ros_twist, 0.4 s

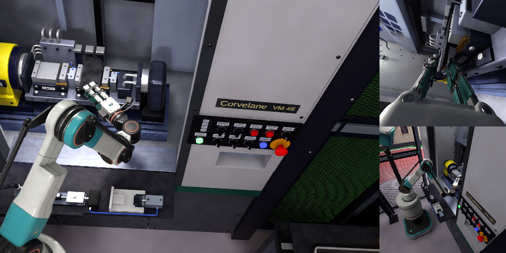R 688 -127 193, 72 69 0, 0 0 -100, 28. Camera -325 -361 1424, 58 -11 -81, 0 -99 13

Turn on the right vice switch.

twist: {linear: {x: -0.136, y: -0.111, z: 0.009}, angular: {x: -0.15, y: -0.07, z: -0.20}}
gripper: {position: 0.028}
